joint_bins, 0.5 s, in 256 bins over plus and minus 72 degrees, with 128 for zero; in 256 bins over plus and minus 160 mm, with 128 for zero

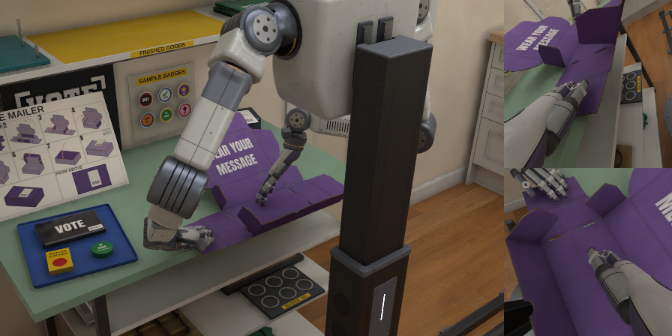R joints -10 13 -33 106 24 -84 4, 238 -48 876, -58 -2 -81, 66 57 -49, 24, tips 55 104 74, 27 143 97, 0 143 113, -18 145 97, -40 122 86. L joints -28 45 -22 86 113 -27 -106, 241 286 790, 9 -13 -99, -54 83 -16, 32, tips 55 -104 74, 27 -145 95, 6 -157 97, -17 -147 96, -39 -121 88. Torso joints 927. Base. Camera -900 934 1766, 71 -53 -47, -59 -80 0

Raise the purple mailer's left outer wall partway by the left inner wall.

132 127 125 125 129 128 130 73 128 128 128 128 128 128 131 134 122 128 128 128 128 128 128 130 128 129 126 129 125 127 44 128 128 128 128 130 129 127 131 131 127 128 127 128 130 130 128 128 128 128
